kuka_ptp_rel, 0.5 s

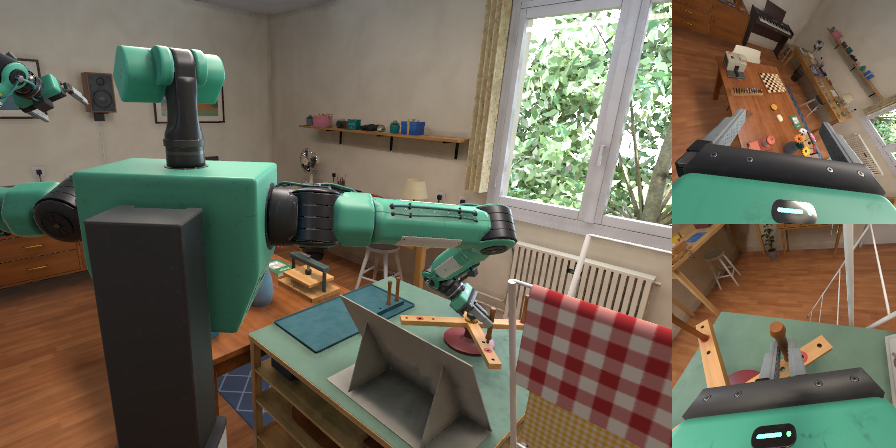R joints 72 78 -111 88 -134 90 141, 383 -752 167, -33 -74 -59, -91 41 0, 12. L joints 18 85 38 117 -96 84 51, 467 514 746, 90 0 -44, 19 -89 41, 110. Torso joints 800. Base. Camera -721 -315 786, 96 3 -29, 4 -100 3

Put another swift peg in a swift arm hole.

R: PTP_REL {A1 -1.54, A2 1.77, A3 -0.39, A4 2.99, A5 -0.89, A6 -0.32, A7 2.34}
R: GRIP(0.0)
L: PTP_REL {A1 -0.08, A2 0.06, A3 -0.10, A4 -0.05, A5 -0.02, A6 -0.15, A7 0.01}
